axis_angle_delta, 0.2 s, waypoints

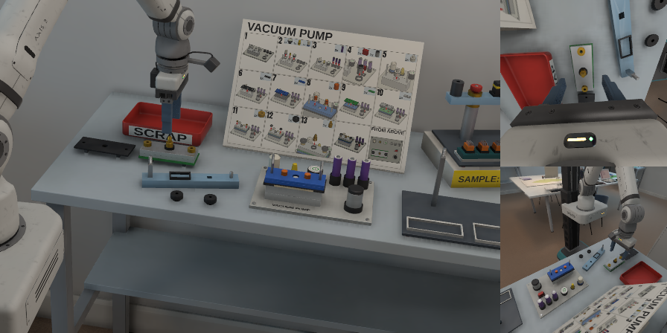R 579 -243 98, 1 -1 -100, -100 8 -1, 70. Base. Camera -1063 -479 863, 89 3 -46, 7 -99 7

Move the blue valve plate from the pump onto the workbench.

position: -1.3 -2.7 3.1; rotation: 0.46 0.87 -0.14 0.2; gripper: 6.4
